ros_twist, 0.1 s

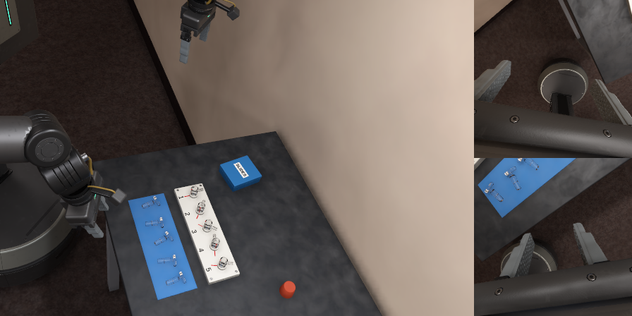R 617 -252 149, 21 19 -96, 39 -91 -10, 55. L 583 246 302, 0 0 -100, 0 -100 0, 110. Camera 936 -696 1041, -10 65 -75, 90 38 21

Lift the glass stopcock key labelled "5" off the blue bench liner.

right_twist: {linear: {x: 0.078, y: 0.070, z: -0.058}, angular: {x: 0.19, y: -0.40, z: 0.62}}
right_gripper: {position: 0.046}
left_twist: {linear: {x: 0.000, y: 0.000, z: 0.000}, angular: {x: 0.00, y: 0.00, z: 0.00}}
left_gripper: {position: 0.110}
